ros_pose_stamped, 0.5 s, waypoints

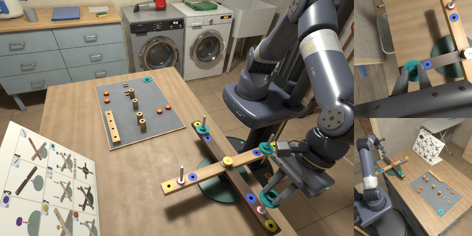R 391 506 183, 37 2 -93, 5 -100 0, 22. Base. Camera 696 637 636, -26 -69 -67, -94 34 2
pose: {position: {x: 0.3911, y: 0.5056, z: 0.1831}, orientation: {x: -0.981, y: -0.026, z: -0.190, w: 0.006}}
gripper: {position: 0.0222}
base: {forward: 0.0000, left: 0.0000, turn_left: 0.000}

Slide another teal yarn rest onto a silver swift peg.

pose: {position: {x: 0.3906, y: 0.5060, z: 0.1564}, orientation: {x: -0.981, y: -0.027, z: -0.190, w: 0.006}}
gripper: {position: 0.0004}
